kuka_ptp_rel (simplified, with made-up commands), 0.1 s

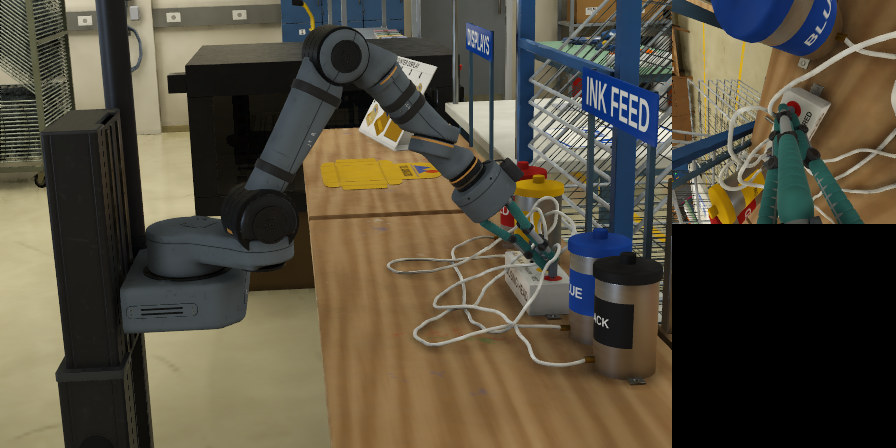R joints 34 -54 23 117 -96 15 133, 686 26 100, 67 1 -74, -36 -87 -34, 11. Torso joints 725. Base. Camera 251 -1712 636, 4 97 -25, 100 -5 -3

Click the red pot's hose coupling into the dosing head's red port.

PTP_REL {A1 1.21, A2 -1.75, A3 0.82, A4 -0.41, A5 -1.33, A6 0.70, A7 1.33}
GRIP(0.0)
